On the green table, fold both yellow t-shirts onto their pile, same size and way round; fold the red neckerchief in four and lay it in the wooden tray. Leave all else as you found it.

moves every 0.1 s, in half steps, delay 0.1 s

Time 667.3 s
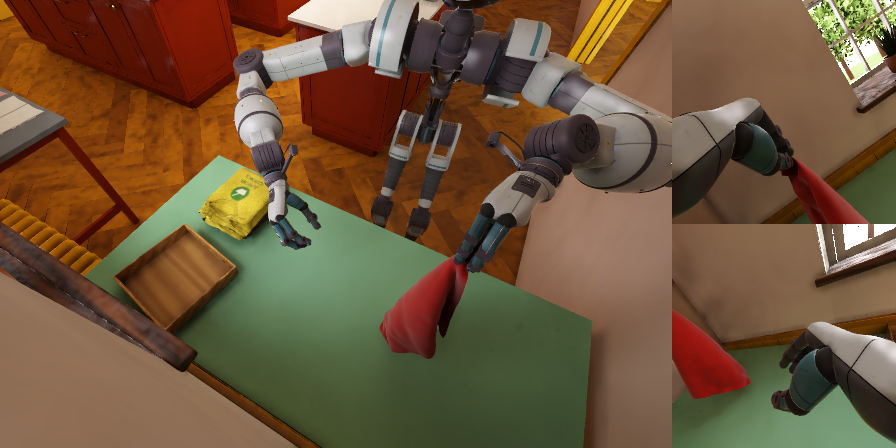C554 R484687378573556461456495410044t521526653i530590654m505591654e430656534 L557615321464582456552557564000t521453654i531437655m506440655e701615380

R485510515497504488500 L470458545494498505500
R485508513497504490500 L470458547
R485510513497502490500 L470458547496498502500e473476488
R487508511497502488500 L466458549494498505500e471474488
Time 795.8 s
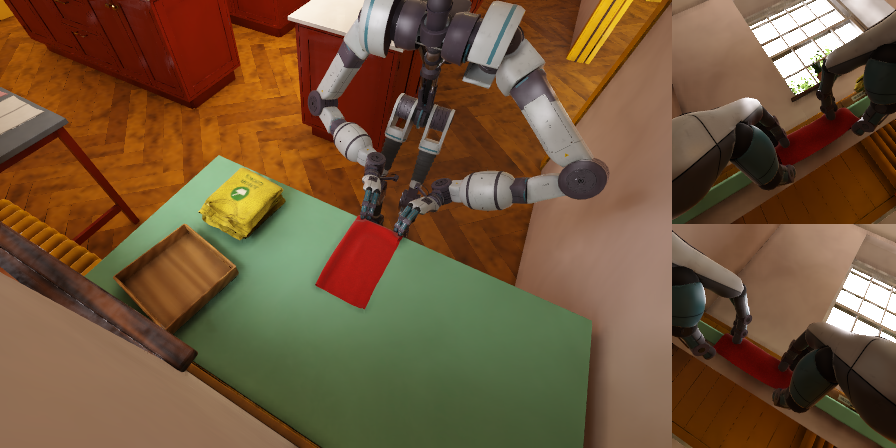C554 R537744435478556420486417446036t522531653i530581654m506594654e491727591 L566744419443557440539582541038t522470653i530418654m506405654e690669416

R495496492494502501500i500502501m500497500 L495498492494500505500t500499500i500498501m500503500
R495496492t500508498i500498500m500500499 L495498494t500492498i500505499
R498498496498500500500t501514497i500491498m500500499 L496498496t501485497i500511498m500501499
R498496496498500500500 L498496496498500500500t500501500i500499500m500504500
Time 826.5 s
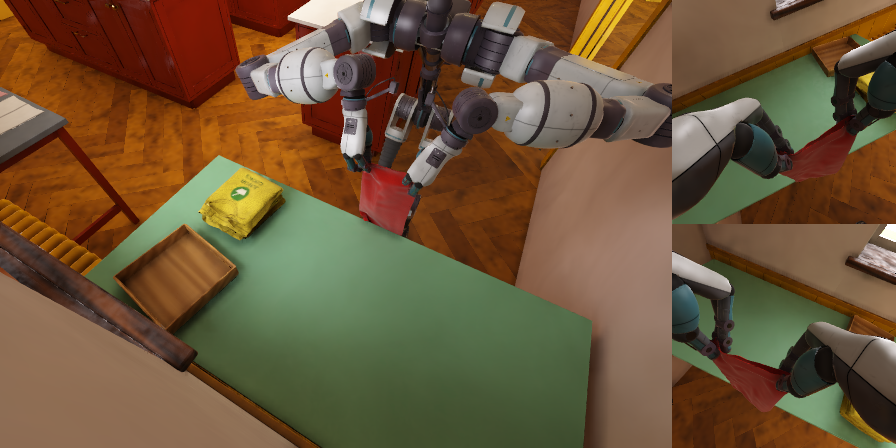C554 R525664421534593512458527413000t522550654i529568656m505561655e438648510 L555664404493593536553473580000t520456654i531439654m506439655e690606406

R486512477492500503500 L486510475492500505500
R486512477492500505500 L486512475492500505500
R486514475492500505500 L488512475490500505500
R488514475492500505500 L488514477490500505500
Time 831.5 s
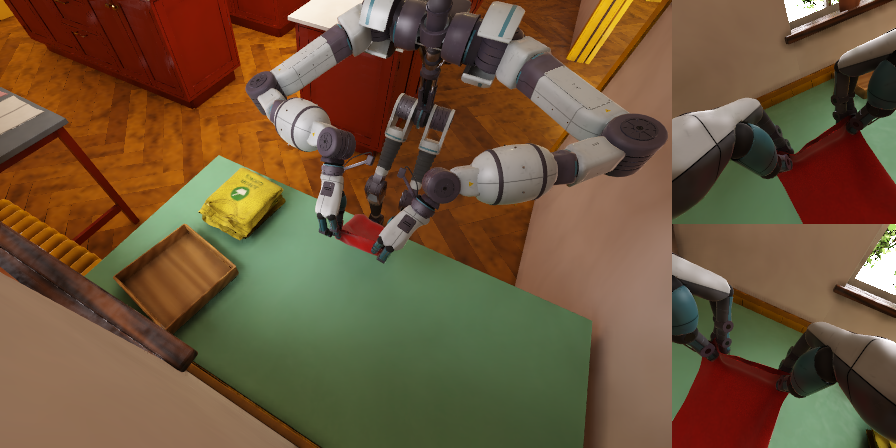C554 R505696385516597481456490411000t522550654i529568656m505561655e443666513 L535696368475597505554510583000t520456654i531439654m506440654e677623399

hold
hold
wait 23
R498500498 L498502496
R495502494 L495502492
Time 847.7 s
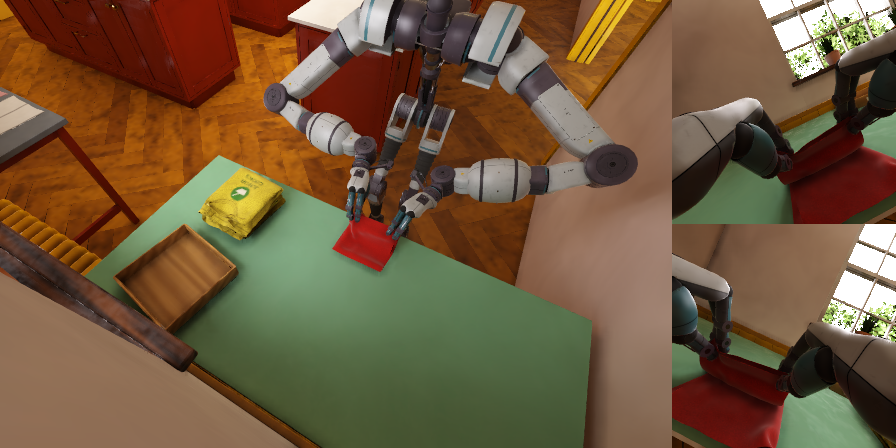C554 R524722419489573433468433432000t521550654i529568656m505561655e450698550 L554722402448573456541567562000t520456654i531439654m506440654e697659416

R512526521487500507500 L514526519487500507500
R512526521485500507500 L514526521487500507500
R512524521485500509500 L514524521485500507500
R512524521485500509500 L512526521485500509500e493526507
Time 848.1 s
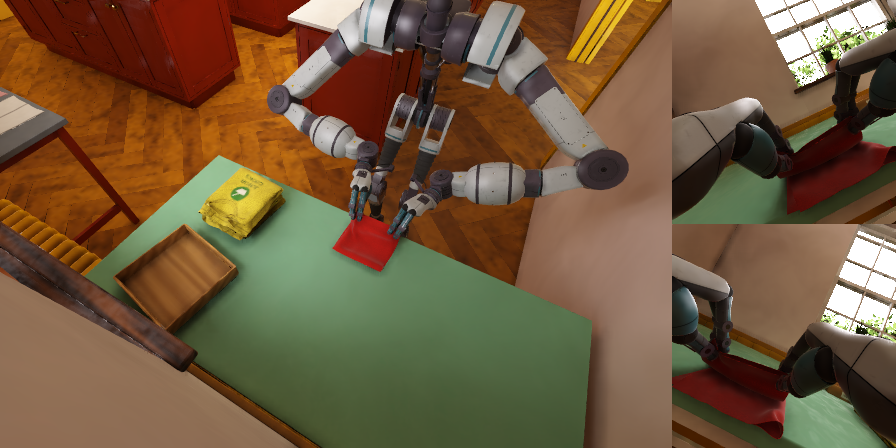C554 R526727423485566426472426439000t521550654i529568656m505561655e453702555 L556727406445566449538574555000t520456654i531439654m506440654e697664419

R510526521485500509500 L512526519485500509500
R508522517487500507500 L509522515487500507500
R507516511490500505500e507508505 L507516511490500505500
R503506506 L505508506
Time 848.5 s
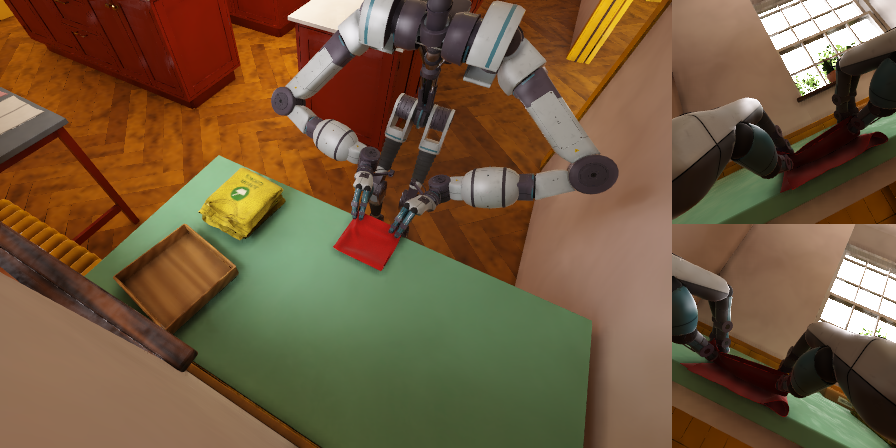C554 R528731427482557420477419447000t521550654i529568656m505561655e456705558 L558731410441558443534581548000t520456654i531439654m506440654e696669420

R500502502
hold
hold
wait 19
R498504500 L500500498
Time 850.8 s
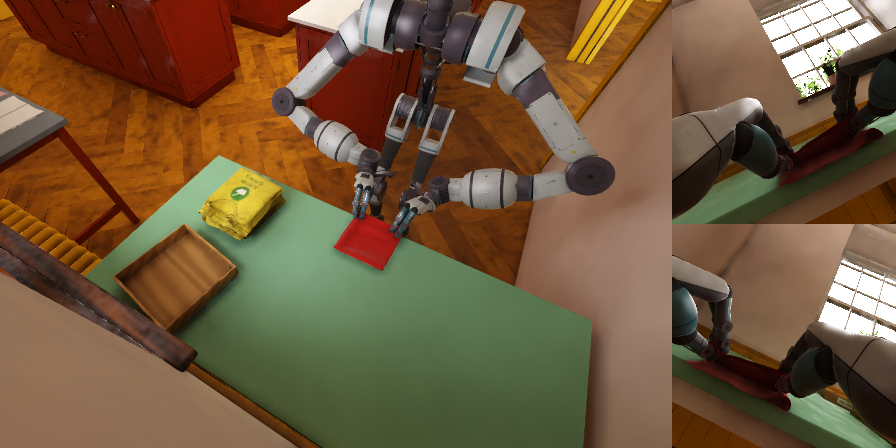C554 R528731427482556419477418448000t521550654i529568656m505561655e456705558 L558732410441557443533582547000t520456654i531439654m506440654e696669420

R500508500 L500504498
R500512500 L500506500
R500510500 L500506500
R500510500 L500504500
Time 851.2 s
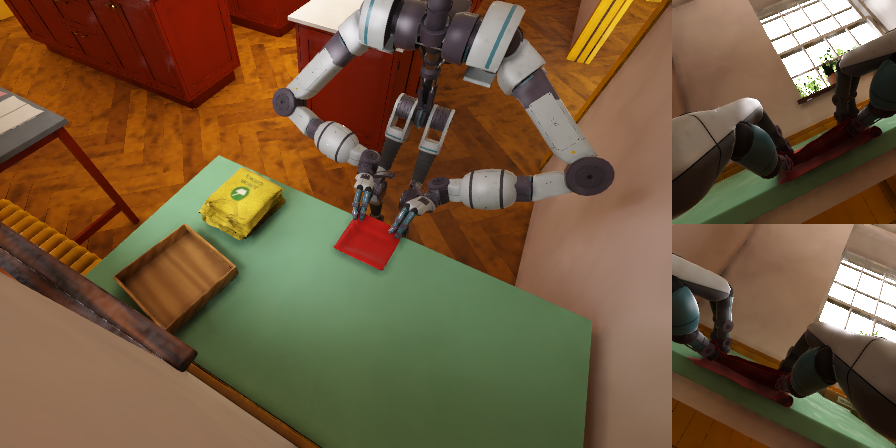C554 R528733427482556419477418448000t521550654i529568656m505561655e456706558 L558733410441557443533582547000t520456654i531439654m506440654e696670420

R500510502 L500506500
R500512502 L500506500
R500510502 L500506500
R500506500
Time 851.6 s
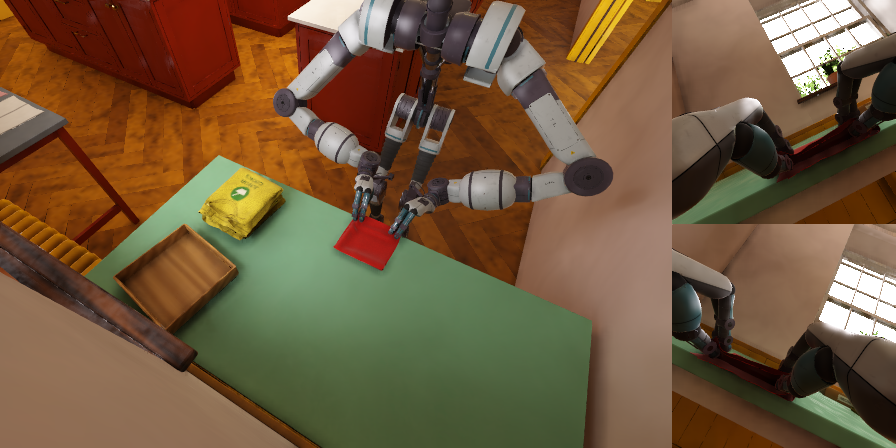C554 R528735427482556419477418448000t521550654i529568656m505561655e457706559 L558734410441557443533582547000t520456654i531439654m506440654e695671421

hold
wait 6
L500502500
hold
R500502500 L500504500
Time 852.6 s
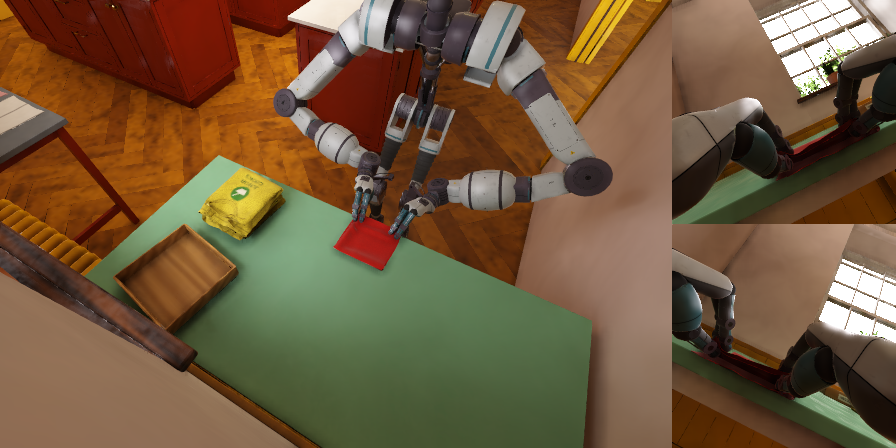C554 R528736427482556419477418448000t521550654i529568656m505561655e457706559 L558734410441557443533582547000t520456654i531439654m506440654e695671421

L500504500
hold
L500504500
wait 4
L500502500
hold
hold
hold
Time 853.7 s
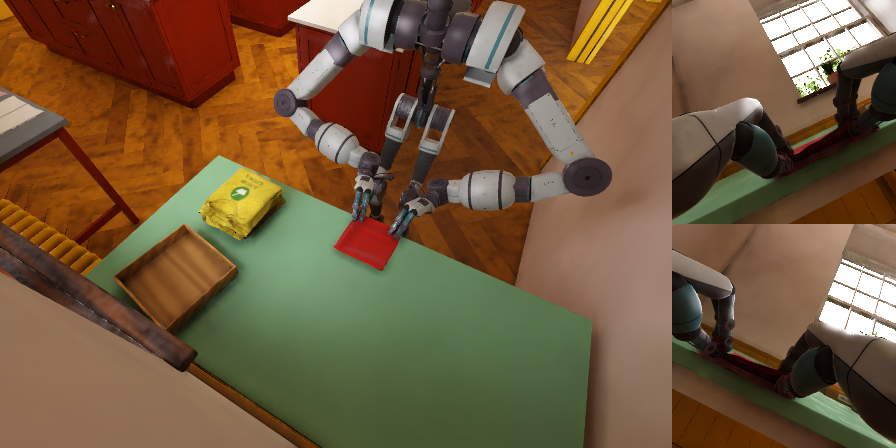C554 R528736427482556419477418448000t521550654i529568656m505561655e457706559 L558734410441557443533582547000t520456654i531439654m506440654e695671421

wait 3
R500500502
R502500504 L502502504
R503502506 L505502506
R505502508 L507504507
R505500508 L505504508
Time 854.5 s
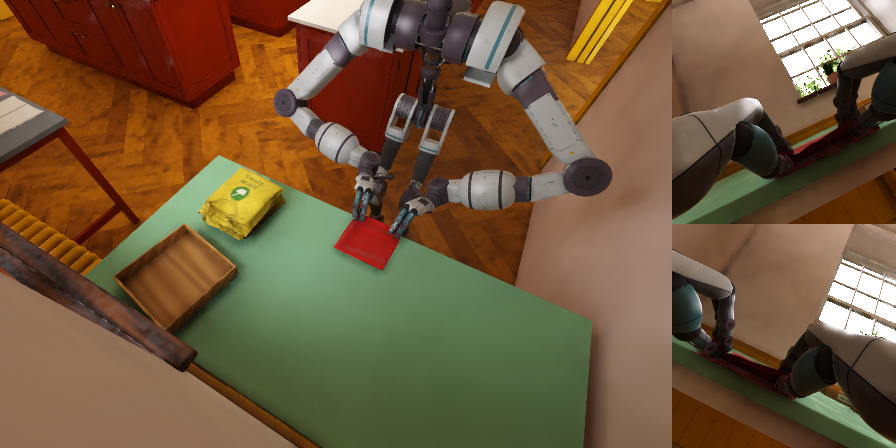C554 R529736428482556419477418448000t521550654i529568656m505561655e457707559 L559734411441556443533582547000t520456654i531439654m506440654e696671421

R505500508 L505502510
R503502508 L505502510
R503502508 L505504508
R505502508 L505504508
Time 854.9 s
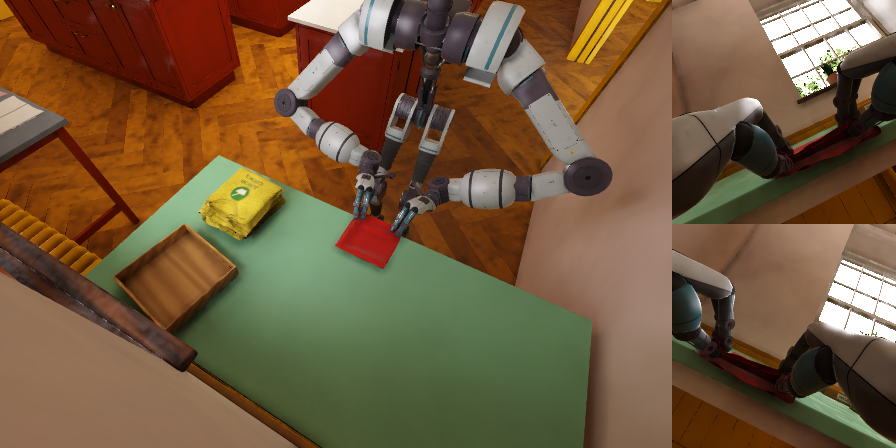C554 R530736430482556419477418448000t522550654i529568656m505561655e458707560 L560734413441556443533582547000t520456654i531439654m506440654e696671422

R505500508 L505502508
R503500506 L505502508
hold
hold
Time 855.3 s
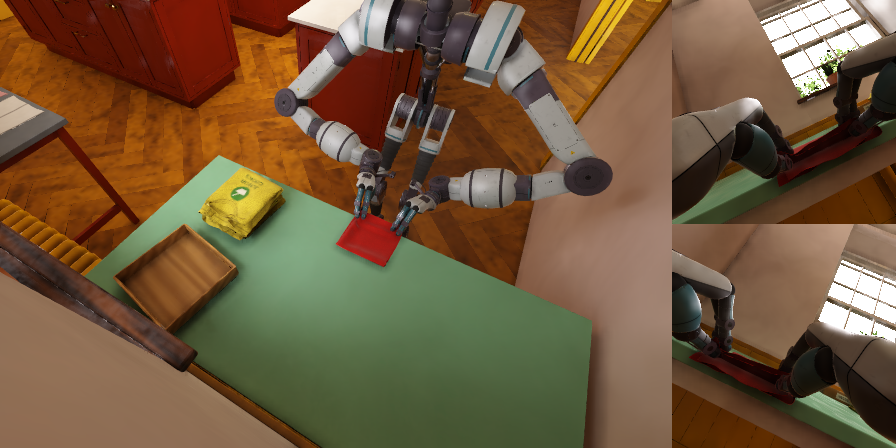C554 R530736431482556419477418448000t521550654i529568656m505561655e458707561 L560734414441557443533582547000t520456654i531439654m506440654e697672422

R500502500
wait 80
R500500500
R500498500498500502500t501516494i500489496m501498498 L500500500498500500500t503482494i498508497m500500499
R500494500t500495499i501509500m500516501 L502498500496500500500t501502499i499488502m500483502
R500492498498500502500t501478500i500520500m500532501 Lt501523500i499467501m500468503
R500492498498500502500t500471500i500529499m500534500 L500496498496500500500t501529500i500463500m500468501
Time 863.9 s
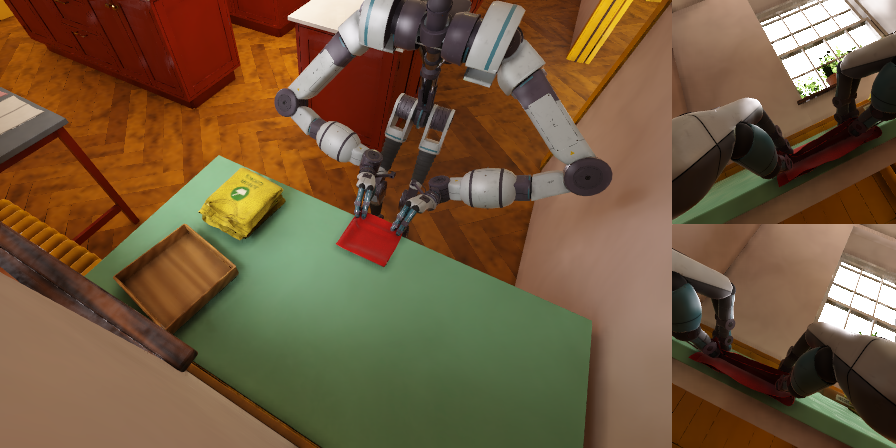C554 R531735431481555419478417449000t522549653i530571655m505569655e458707561 L560734414441555442533583546002t520456653i530435655m505431655e697672422

R500492498496500502500t500470500i500521499 L498496498t500529500i500471498m500479499
R502498500t499472500i500515499m501511499 L500500502498500502500t500528500i500486498m500487498
R502500504496500502500t498474499 L502504504498500502500t500527499
R505496508t499493500i500504500 L503502506494500503500t500514499
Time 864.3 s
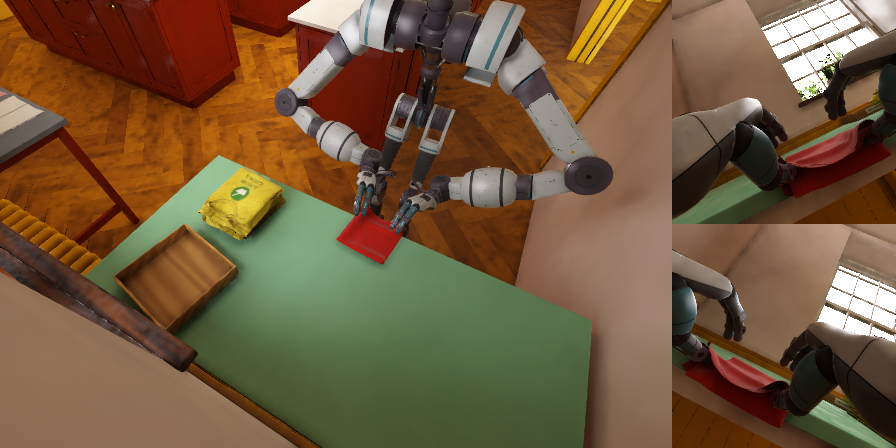C554 R531733431480554418479416450062t522516653i530598655m506598655e458708561 L561733414440554441532584544062t522484653i530400655m505402655e697672422

R507494513494500503500t500502500m500501500 L505496512494500503500t500498500
R509494515494500503500 L507496515494500503500t499493501
R509494515494500503500t500504500 L507494515t500493501
R509496515496500502500t500502500e500500502 L507496513496500502500
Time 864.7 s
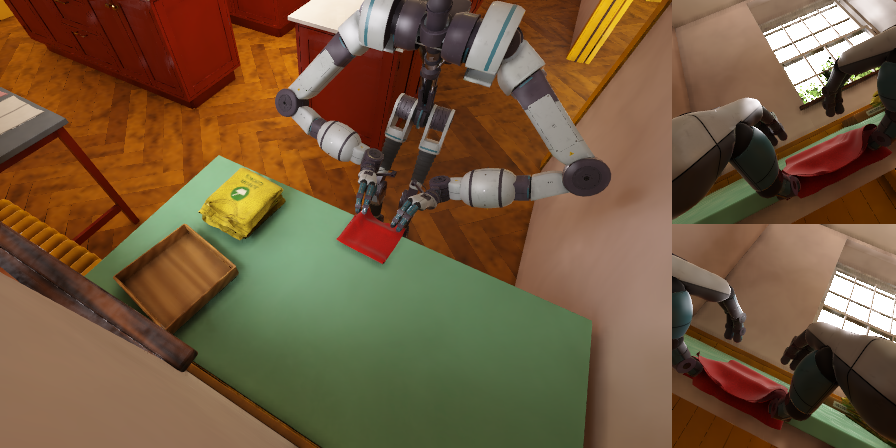C554 R532732434479550416480414453065t521514653i530600655m506600655e459708563 L562732416439551439530586541067t521487653i530400655m505400655e697673423

R507496515496500502500 L507496511496500504500
R507496515494500503500 L507498511494502505500
R507498513494500503500 L505500512494500503500
R509502513494500505500 L505502514492500503500
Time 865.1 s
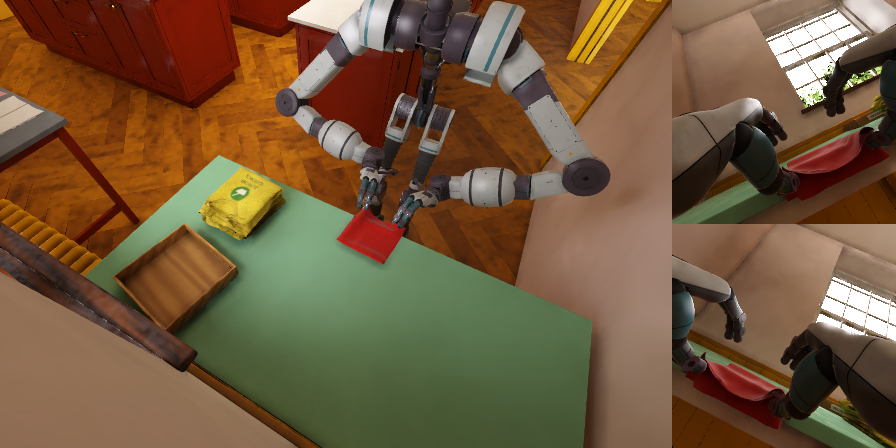C554 R533731437479547414482412456064t521515653i530600655m506600655e459708564 L563731419438547438529588538064t522484653i530400655m505400655e698674424

R507506511492500505500 L505506512492500505500
R505512510490500505500 L505512508490500505500e490512499
R505514510490500505500 L505514508490500505500
R505514510490500505500 L503516508490500505500
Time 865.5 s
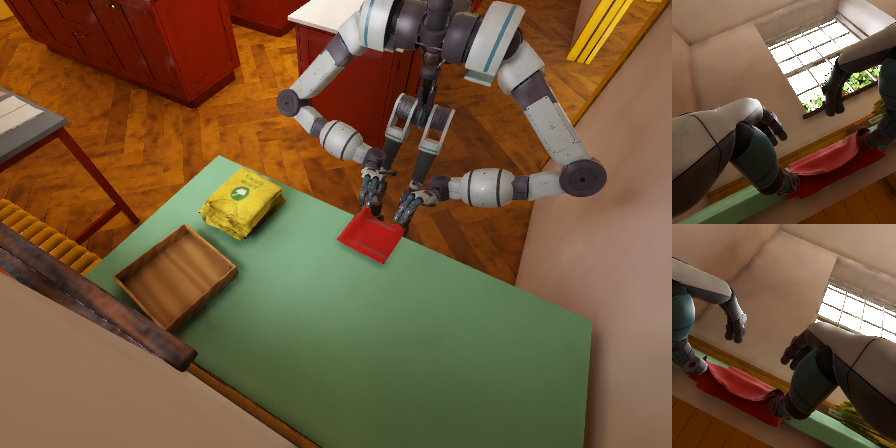C554 R535732439477542412485409461064t521516653i530600655m506600655e461710565 L564732421437542435526591533064t522484653i530400655m505399655e696677425

R503516508492500505500 L503516506493500507500
R502520504492500505500 L502518504492500505500
R500520502492500505500 L500520502492500505500
R500522500492500505500 L500522500492500505500
